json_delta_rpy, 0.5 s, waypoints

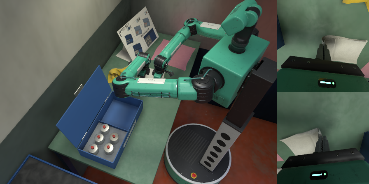R 445 80 932, 0 2 -100, -34 94 2, 3. L 546 125 932, -3 2 -100, 34 -94 -3, 2. Base. Camera -140 946 2135, 42 -46 -78, -75 -66 -1

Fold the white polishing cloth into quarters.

{"right": {"position": {"x": 15.3, "y": -43.5, "z": 21.7}, "rotation": {"roll": 4.1, "pitch": 1.5, "yaw": 0.0}, "grip": 0.00}, "left": {"position": {"x": 15.9, "y": -43.5, "z": 21.2}, "rotation": {"roll": 4.1, "pitch": 1.5, "yaw": 0.1}, "grip": 0.00}, "base": {"forward": -0.1, "left": 0.0, "turn_left": 0.0}}
